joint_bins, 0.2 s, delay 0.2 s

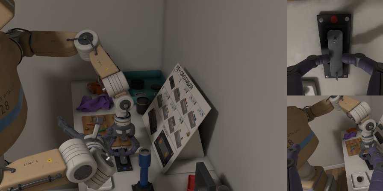R joints 78 51 -67 83 -56 70 154, 384 -162 1131, -29 95 -7, 91 26 -33, 126, tips 0 -74 146, 0 74 147. L joints 99 -1 -126 66 -59 21 -5, 459 117 839, 0 0 -100, 97 25 0, 18, tips 0 19 130, 0 -16 131. Torso joints 490. Base. Camera 587 -1134 1716, -4 90 -44, 100 6 3

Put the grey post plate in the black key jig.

128 128 128 128 128 128 128 255 128 128 128 128 128 128 128 128 128 128 128 128 128 7 128 128 128 128 128 128 128 128 128 128
